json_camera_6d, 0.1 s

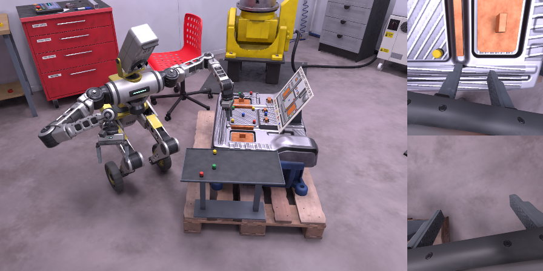R -413 112 1408, 4 99 14, -100 5 -7, 110. L 156 -113 1848, 14 84 53, -31 54 -78, 43. Base. Camera 1505, -1 -82 -57
{"right": {"position": [-0.413, 0.112, 1.408], "rotation": [0.080, 0.135, -0.988, -0.996, 0.054, -0.073], "gripper": 0.110}, "left": {"position": [0.156, -0.113, 1.848], "rotation": [0.940, 0.059, -0.335, -0.312, 0.543, -0.780], "gripper": 0.043}, "base": [0.000, 0.000, 0.000]}

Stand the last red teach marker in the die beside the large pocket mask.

{"right": {"position": [-0.413, 0.112, 1.408], "rotation": [0.080, 0.135, -0.988, -0.996, 0.054, -0.073], "gripper": 0.110}, "left": {"position": [0.138, -0.084, 1.807], "rotation": [0.913, 0.101, -0.395, -0.385, 0.528, -0.757], "gripper": 0.043}, "base": [0.000, 0.000, 0.000]}
